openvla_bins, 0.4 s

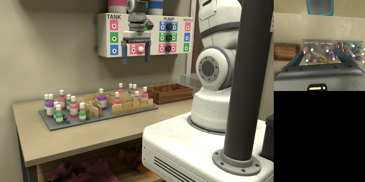R -2 -131 981, -1 96 27, -78 16 -61, 110. Base. Camera 382, 2 -96 -26

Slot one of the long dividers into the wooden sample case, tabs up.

128 128 128 127 126 128 255 142 129 108
